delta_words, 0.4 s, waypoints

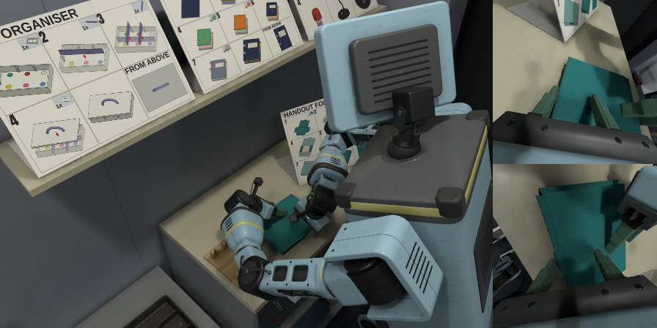R 125 1020 894, -27 91 31, -60 -41 69, 71. L 49 1029 990, 64 62 45, 66 -14 -74, 60. Base. Camera 1063, -4 63 77, 100 6 0

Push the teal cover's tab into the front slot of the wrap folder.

R up 7 tipaway 10 tipleft 9 close 1 L down 9 near 2 tipleft 1 close 1 B500500500
